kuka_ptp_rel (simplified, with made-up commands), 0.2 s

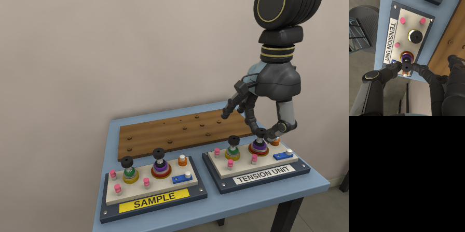R joints 51 17 23 134 -13 30 2, 446 -222 95, 0 0 -100, 94 -33 0, 21, tips 0 -23 176, 30 108 170, 0 21 178, -30 108 169. Torso joints 523. Base. Camera 307 201 382, 64 -59 -50, -71 -70 -8

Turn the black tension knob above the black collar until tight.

PTP_REL {A1 -4.79, A2 -0.46, A3 -5.32, A4 0.01, A5 3.06, A6 -0.33, A7 17.64}
GRIP(5.8)
